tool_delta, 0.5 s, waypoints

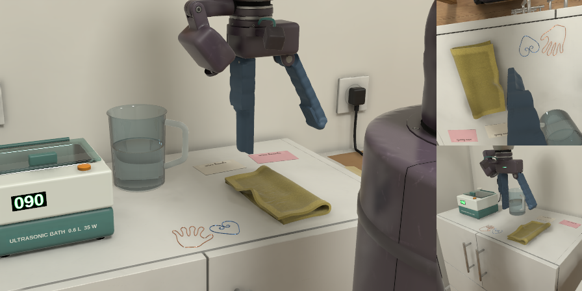R 48 297 927, 0 100 0, -89 0 -45, 116. Camera 421, 0 31 95, 100 0 0

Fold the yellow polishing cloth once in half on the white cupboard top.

done
